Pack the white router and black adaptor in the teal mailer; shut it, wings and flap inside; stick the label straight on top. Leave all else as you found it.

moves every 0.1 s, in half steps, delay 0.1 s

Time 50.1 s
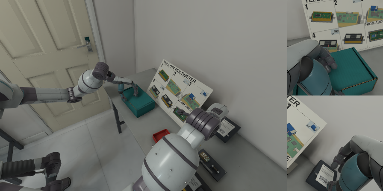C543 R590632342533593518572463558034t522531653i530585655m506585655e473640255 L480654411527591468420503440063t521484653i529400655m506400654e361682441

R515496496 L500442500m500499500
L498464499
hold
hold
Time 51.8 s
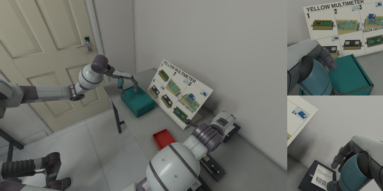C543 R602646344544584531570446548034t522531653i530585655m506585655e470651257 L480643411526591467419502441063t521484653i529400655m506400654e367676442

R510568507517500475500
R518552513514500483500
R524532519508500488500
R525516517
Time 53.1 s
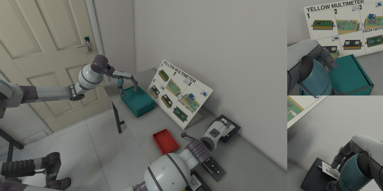C543 R608661349559569541557428539034t522531653i530585655m506585655e466662259 L480643411526591467419502441063t521484653i529400655m506400654e367676442

hold
R500500500
hold
Rt500504500i499496500m500496500 L500500507503506499500t500497500i500503500m500503500
R502502501t500505500i499495500m500494500 L500500522507520500500t500493500i500507500m500507500
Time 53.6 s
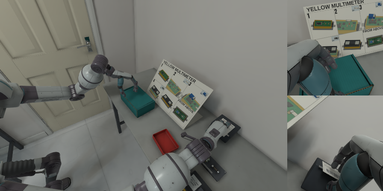C543 R608661349559569541557428539034t522531653i530585655m506585655e466662260 L480643411526591467419502441063t521484653i529400655m506400654e367676442

R502504501t499505500i500495500m500494500 L498500530510530500500t500490500i500510500m500510500
Rt499505500i500494500m500494500 L500500532511532498500t500489500i500511500m500511500
Rt500505500i500494500m500494500 L498500530510532500500t500490500i500510500m500510500
Rt500505500i500494500m500494500 L498498530510534500500t500498500i500502500m500501500
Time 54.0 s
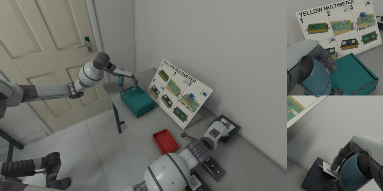C543 R609662350559569541557428539022t521536653i530579655m506578655e466662260 L479644417520593469410506457044t521474654i529410655m506410654e363673446

Rt500505500i500494500m500494500 L499500533511534498500i500501500m500501500
Rt500505500i500494500m500499499 L499500533510532500500t500499500i500502500m500502500
Rt500505500i500494500 L498500530510532500500i500502500m500501500
Rt500502499i500498499m500497499 L500500529510532500500t500495499i500503500m500501500
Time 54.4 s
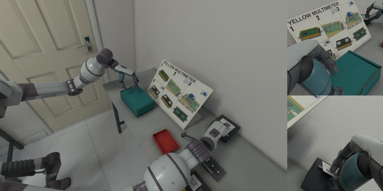C543 R608661349560569541557428539011t521541654i530572655m506574655e466662260 L478644423513595473402508482036t521471654i529414655m506415654e361669451

Rt500504498i500497498m500496499 L498502530510532500500t500497500m500501500
L500502532510532500500t500496499i500502499
R502504501499500502500 L500502532510532500500t499500500i501500500
L498502530510532500500
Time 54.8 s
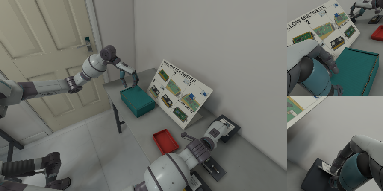C543 R608661349560569541557428539007t521544653i530571654m506572654e466662260 L478644430507597479401509507030t522467653i529417654m506416654e361665454

Rm500498500 L498500530511532498500t500501500
L500500529511532498500
L500500529512532501500
L500500532512532501500
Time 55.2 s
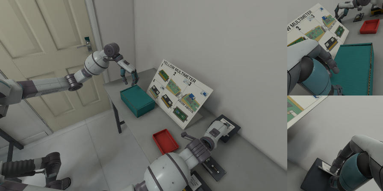C543 R609661349560569541557428539007t521544652i530570654m506572655e466662260 L477644437504599486406508532030t521467653i530417655m506416654e362660456

L500502532512532501500
L498502530512532501500
L500502529512532501500
L500500529510532500500
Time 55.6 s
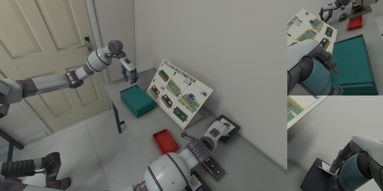C543 R609661349560569541557428539007t521544652i530570654m505572655e466662260 L476644444501600494417504555030t521467653i530417655m506416654e365654457

L499500523507524500500
L499500512504512501500
hold
hold
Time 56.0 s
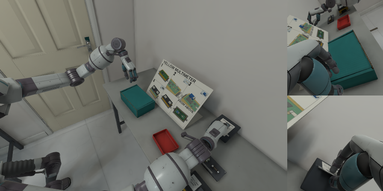C543 R609661349560569541557428539007t521544652i530570654m505572655e466662260 L476644449500600500428500569030t521467653i530417655m506416654e367650457

hold
hold
hold
L503502499
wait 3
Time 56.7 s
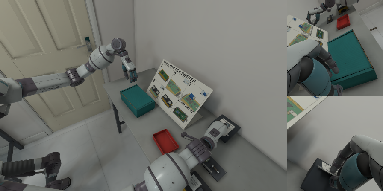C543 R609661349560569541557428539007t521544652i530570654m505572655e466662260 L476644449500600500428500569030t521467653i530417655m506416654e368650457

R498494499
R497482498e502492489
R493466495
R488452492
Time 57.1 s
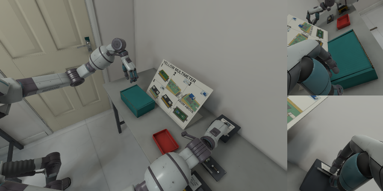C543 R608659349559570541557428539004t521546652i530569654m506570654e466661259 L476645449500600500427500569030t521467653i530417655m506416654e368650457

R484440489
R482432487
R480428486
R476426486
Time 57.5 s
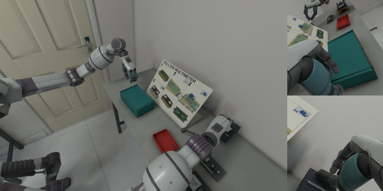C543 R605646347559570540557428539004t521546652i530569654m506570654e467659256 L476644449500600500427500569030t521467653i530417655m506416654e368650457

R461430485
R444438486 L500500500
R424460484
R406482488501498498500
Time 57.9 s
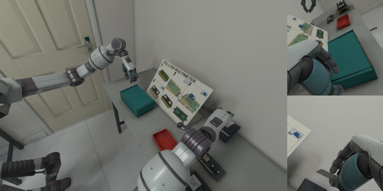C543 R595631343560569540557428539004t521546652i530569654m506570654e466659250 L476644449500600500427500569030t521467653i530417655m506416654e368650457

R400496494
R398502500
R397506512500498500500
R399506527
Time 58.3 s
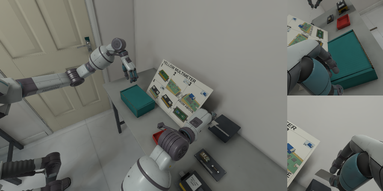C543 R573629342560568541556427539004t521546652i530569654m506570654e459669240 L476644449500600500427500569030t521467653i530417655m506416654e368650457

R404506543502498501500
R410508557
R417508567500498500500
R423506573
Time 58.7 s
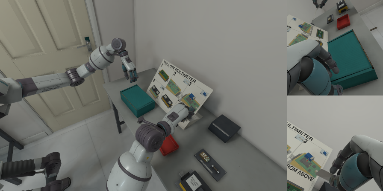C543 R552630352560568543555426539004t521546652i530569654m506570654e453679241 L476644449500600500427500569030t521467653i530417655m506416654e368650457

R425504577500498500500e491528552
R425504580501498498500e489526555
R427504578
R425504577500498500500
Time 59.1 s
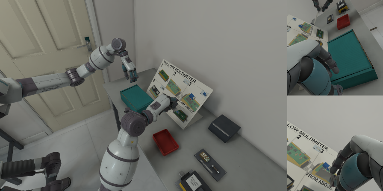C543 R536631368560567544554425539004t521546652i530569654m506570654e450685252 L476644449500600500427500569030t521467653i530417655m506416654e368650457

R426504575500498500500
R426504575501498498500
R426502575
R426502575e482518568
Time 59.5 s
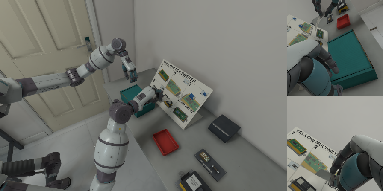C543 R520632385560566545553425539004t521546652i530569654m506570654e446691267 L476644449500600500427500569030t521467653i530417655m506416654e368650457

R426502575e482514568
R428502576501498498500e477516569
R428502576e474514569
R426504575e489500555
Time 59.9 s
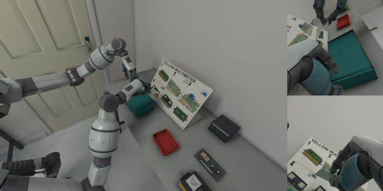C543 R503632401560565546552424539004t521546652i530569654m506570654e441695282 L476644449500600500427500569030t521467653i530417655m506416654e368650457

R423502576501500498500e509484540
R431502569e523470526
R459502542500498500500e521476512
R488502514e511490502
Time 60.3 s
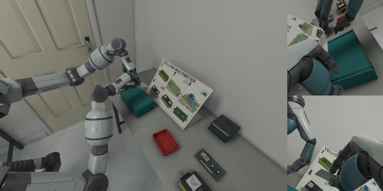C543 R488632416561564546551423538004t521546652i530569654m506570654e442693292 L476644449500600500427500569030t521467653i530417655m506416654e368650457

Re502498497
hold
hold
hold
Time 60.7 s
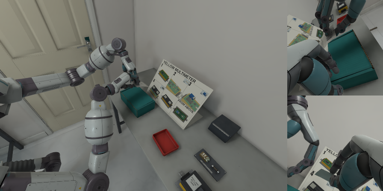C543 R488633417561564546551424539004t521546652i530569654m506570654e443691292 L476644449500600500427500569030t521467653i530417655m506416654e368650457

R493522495
R488542489
R485550487
R484548489e479528471
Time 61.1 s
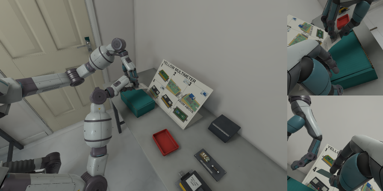C543 R486639415561565546552424539004t521546652i530569654m506570654e440694290 L476644449500600500427500569030t521467653i530417655m506416654e367650457

R487546491e480524472
R491542492e481522475
R492536494501500498500e482518480
R492528494
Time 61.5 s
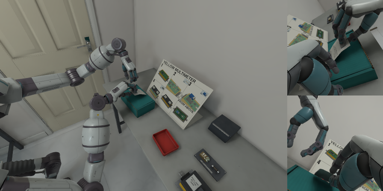C543 R483648413561564547551423539004t521546652i530569654m506570654e436700284 L476644449500600500427500569030t521467653i530417655m506416654e368650457

R492524494
R493518495501500498500
R497510498
R498504499
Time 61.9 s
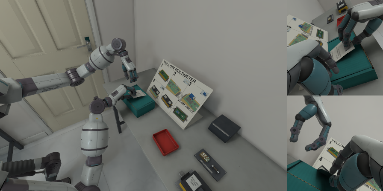C543 R482653412562563547550422538004t521546652i530569654m506570654e432703281 L476644449500600500427500569030t521467653i530417655m506416654e368650457

hold
hold
R499500502501504498500 L523504470
R496500502502506497500 L548510441
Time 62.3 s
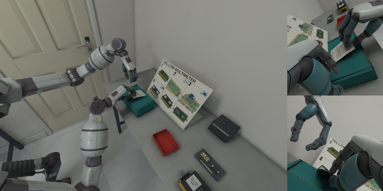C543 R482653412562563547550422538004t521546652i530569654m506570654e432703280 L477644449500600500427500569030t521467653i530417655m506417654e368650457

L560512427
L559510429500498500500
R500500500 L556510429
L551514433
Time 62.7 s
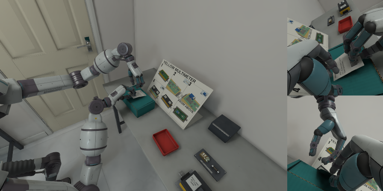C543 R481653412564562546550421536004t521546652i530569654m506570654e430705282 L489647433499600500427500568030t521467653i530417655m506417654e377650450

L540522450
L527530468501500498500
L512534486e498514496
L503532495
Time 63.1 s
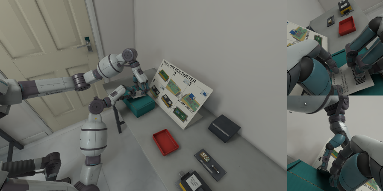C543 R481653413564562546550421536004t521546652i530569654m506570654e430705282 L497652424499600500427499568030t521467653i530417655m506417654e384651444

L499526502
L500520500
L500522500i499500500
hold
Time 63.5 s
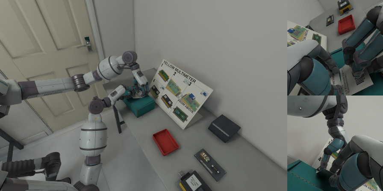C543 R481653412564562546550421536004t522546652i530569654m506570654e430705282 L497655424500600500427500568030t521467653i530417654m506417654e383653444

Lt500500501
Li500499500m500499501
hold
hold
Lt501501500
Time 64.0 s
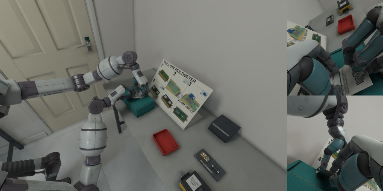C543 R481653412564562546550421536004t522546652i530569654m506570654e430705282 L497655424500600501427499568029t521467653i530417654m506417654e383653444

hold
Lm500499501
Li500499501
Lt501501501
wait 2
Lm500498501
Lt502501500
Li501498500
hold
Lt502501501
Li500498501
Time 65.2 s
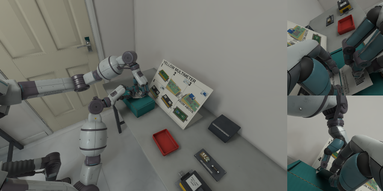C543 R481653412564562546550421536004t521546652i530569654m506570654e430705282 L497655424500600501427500568029t521467653i530417654m506417654e383653444

Lm500497502
hold
Lt502502500
hold
hold
Lt502502500i499498500
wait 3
Lm500496501
hold
Lt502502501
Lm499496502
hold
hold
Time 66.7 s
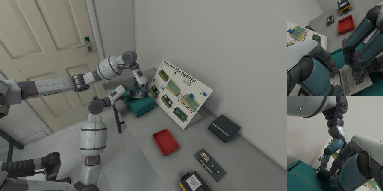C543 R481653412564562546550421536004t521546652i530569654m506570654e430705282 L497655424500600500427500568030t521467653i529417655m506417654e383653444

Lt503502501m500496502
hold
Li501499500m500495502
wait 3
Lt503503501
hold
R503500502499500502500t500499500i500501500
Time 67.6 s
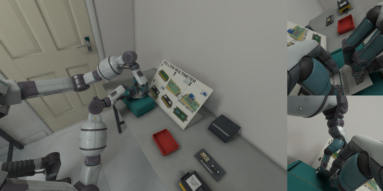C543 R481653412564562546550421536004t521546652i530569654m506570654e430705282 L497655424500600501427500568030t521467653i530416654m506417654e383653444

R505498503497500505500t500497501i500504501m500503500 Li500500501
R505498503493500510500t500495501i500507501m500505500
R503498502489500516500t500495501m500506500
R500498500485500521500t500496501i500504500e527472528 L501522503i499500500
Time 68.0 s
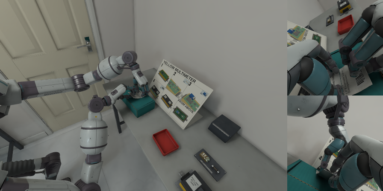C543 R481652413561566544554425539011t521542653i530574655m506574654e432703284 L497655423501600501427500568030t521467654i530417655m506417655e383653444

R498494499483500525500t500497500
R496492499480500525500e537458535
R494490498479500527500e551444528
R493490495481500528500e549444527 Lt500503500
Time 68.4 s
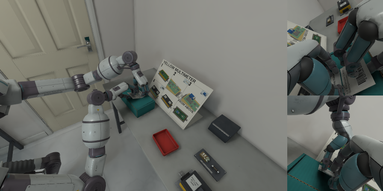C543 R480652412548581534566441547017t522540653i530576654m506577654e438697290 L497655424500600500427500568031t524468654i529417655m506416655e383653444

R495496497481500528500t499500500e542448527 Lt499502500
R496500499481500528500t500501500e543444522
R497498498482500526500e538448522 Lt498502500i501499500
R495496494485500521500e525460520
